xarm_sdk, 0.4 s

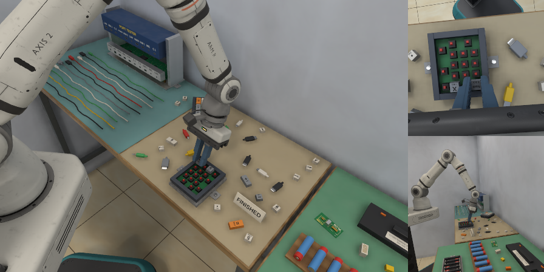R 278 -374 869, -25 20 -95, 62 79 0, 15. Base. Camera -259 -408 1479, 72 3 -69, 9 -100 4
arm.set_servo_cartesian([277.7, -374.2, 868.9, 179.8, -18.9, 142.0])
arm.set_gripper_position(118)
base.move(0.0, 0.0, 0.0)

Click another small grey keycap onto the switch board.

arm.set_servo_cartesian([277.6, -374.0, 864.6, 179.8, -18.9, 142.1])
arm.set_gripper_position(234)
